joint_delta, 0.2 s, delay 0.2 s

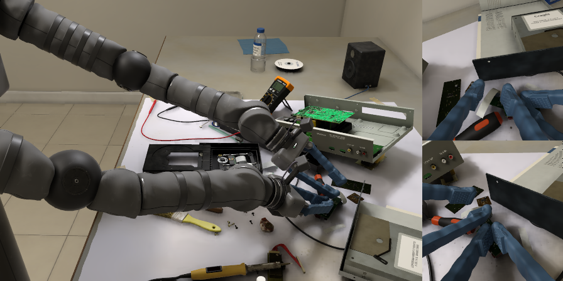R joints 54 -9 -45 26 -160 17 4, 828 53 31, 80 36 -48, 42 -91 1, 0. L joints 57 9 -55 36 -133 23 -30, 858 94 55, 79 -33 -52, -53 -80 -28, 26. Camera 587 -679 666, -3 85 -53, 100 3 0

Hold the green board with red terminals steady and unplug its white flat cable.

R521471471396648436416500 L537419565300776455163503
